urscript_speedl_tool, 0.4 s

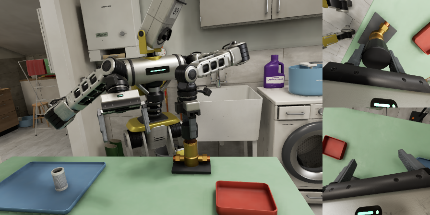R -118 223 579, 16 84 -52, -95 0 -30, 110. L 76 299 745, 0 100 1, 22 0 -98, 59. Base. Camera 443, -2 26 97, 100 9 0

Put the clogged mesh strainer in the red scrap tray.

speedl(in_tool([-0.033, -0.078, -0.006, 0.11, 0.01, -0.16]), a=5) # right
rq_move(32) # right
speedl(in_tool([0.093, 0.020, -0.089, 0.00, 0.00, 0.00]), a=5) # left
rq_move(143) # left
set_base([0.000, 0.000, 0.000])
